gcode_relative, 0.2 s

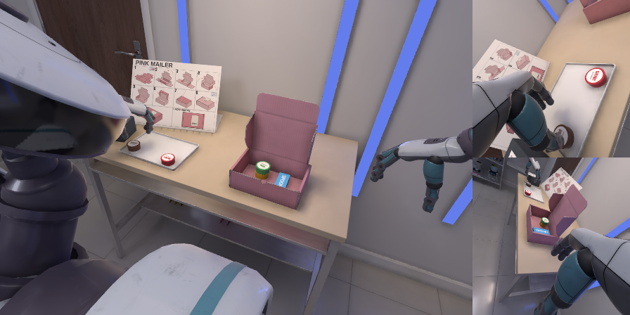R 676 -442 1007, -1 1 -100, 53 85 0, 110, tips 21 -8 153, 30 123 154, 6 123 155. L 751 452 897, 12 18 -98, -85 53 -1, 66, tips 22 -14 154, 30 -101 155, 5 -101 154. Base. Camera 43 -249 1445, 76 30 -58, 39 -92 4

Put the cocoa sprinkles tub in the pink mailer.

T1 G91 G1 X0.0 Y0.0 Z0.0 A0.0 B0.0 C0.0 S109.7
T2 G91 G1 X0.6 Y27.7 Z-2.4 A-0.5 B0.4 C3.2 S66.4
